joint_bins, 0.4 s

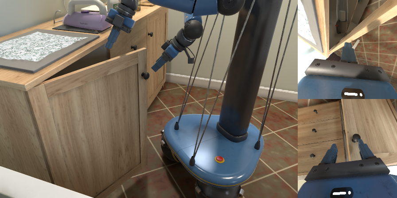R joints -59 -16 92 -40 -86 108, 308 -114 279, 48 -44 -76, 67 74 0, 66. L joints -41 15 87 -20 -77 98, 531 -81 413, 52 -1 -86, -72 54 -44, 0. Torso joints 700. Camera 764 772 702, -36 -78 -52, -91 42 0

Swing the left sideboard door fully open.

129 105 150 130 139 72 179 113 153 74 114 137 102 0 128
